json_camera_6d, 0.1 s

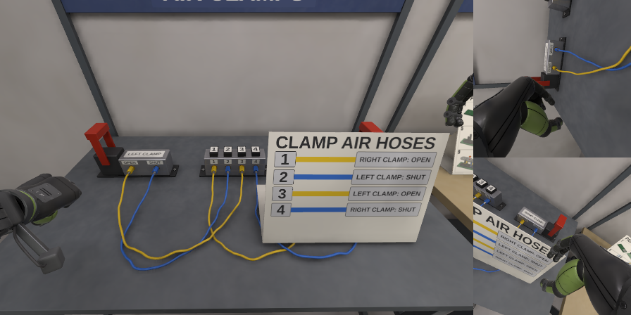R 441 -64 387, -11 90 43, 1 -43 90, 41, tips 15 18 124, 23 75 126, 6 75 126, -10 41 66, -21 40 59. L -397 119 454, -60 46 65, -36 57 -74, 15, tips 15 -25 124, 15 -68 125, 7 -43 74, -10 -40 66, -21 -39 59. Base. Head 0 37. Camera 532, 0 -80 -61
{"right": {"position": [0.441, -0.064, 0.387], "rotation": [-0.994, -0.104, -0.041, 0.008, -0.430, 0.903], "gripper": 0.041, "thumb": [0.015, 0.018, 0.124], "index": [0.023, 0.075, 0.126], "middle": [0.006, 0.075, 0.126], "ring": [-0.010, 0.041, 0.066], "little": [-0.021, 0.040, 0.059]}, "left": {"position": [-0.397, 0.119, 0.454], "rotation": [0.710, 0.682, 0.175, -0.363, 0.568, -0.739], "gripper": 0.015, "thumb": [0.015, -0.025, 0.124], "index": [0.015, -0.068, 0.125], "middle": [0.007, -0.043, 0.074], "ring": [-0.010, -0.040, 0.066], "little": [-0.021, -0.039, 0.059]}, "base": [0.000, 0.000, 0.000], "head": [-0.001, 0.651]}

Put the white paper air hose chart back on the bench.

{"done": true}
